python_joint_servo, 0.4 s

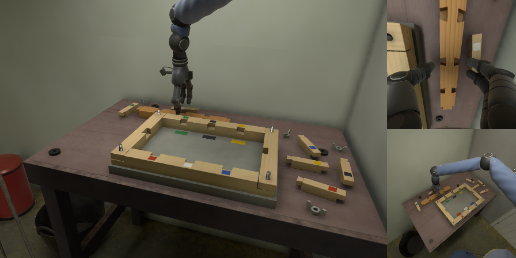R joints 80 35 -103 81 -66 -11 137, 880 -247 82, 13 -1 -99, 99 -3 13, 72, tips 0 -48 177, 15 46 178, -15 47 178. Torso joints 911. Base. Camera -141 -558 499, 87 22 -45, 26 -97 3
arm.servo_j([1.403, 0.606, -1.798, 1.412, -1.144, -0.190, 2.399])
arm.gripper.move(0.072)
arm.move_thumb(0.000, -0.048, 0.177)
arm.move_index(0.015, 0.046, 0.178)
arm.move_middle(-0.015, 0.047, 0.178)
torso.move(0.911)
base.move(0.000, 0.000, 0.000)

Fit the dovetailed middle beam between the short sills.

arm.servo_j([1.399, 0.604, -1.799, 1.408, -1.137, -0.195, 2.394])
arm.gripper.move(0.073)
arm.move_thumb(0.000, -0.049, 0.176)
arm.move_index(0.015, 0.047, 0.178)
